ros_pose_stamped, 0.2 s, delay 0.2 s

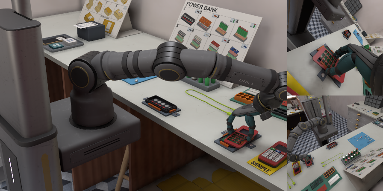R 373 -333 28, 0 0 -100, -15 99 0, 47, tips 13 11 105, 18 70 106, 4 71 106. Base. Camera -480 -923 640, 56 70 -44, 78 -63 0
pose: {position: {x: 0.3726, y: -0.3334, z: 0.0283}, orientation: {x: 0.073, y: -0.997, z: 0.002, w: 0.001}}
gripper: {position: 0.0468}
thumb: {thumb_x: 0.0127, thumb_y: 0.0112, thumb_z: 0.1049}
index: {index_x: 0.0180, index_y: 0.0702, index_z: 0.1057}
middle: {middle_x: 0.0036, middle_y: 0.0711, middle_z: 0.1056}
base: {forward: 0.0000, left: 0.0000, turn_left: 0.000}

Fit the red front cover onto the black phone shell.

pose: {position: {x: 0.3724, y: -0.3336, z: 0.0276}, orientation: {x: 0.073, y: -0.997, z: -0.005, w: 0.000}}
thumb: {thumb_x: 0.0127, thumb_y: 0.0091, thumb_z: 0.1044}
index: {index_x: 0.0181, index_y: 0.0707, index_z: 0.1057}
middle: {middle_x: 0.0036, middle_y: 0.0720, middle_z: 0.1056}
base: {forward: 0.0000, left: -0.0001, turn_left: 0.000}
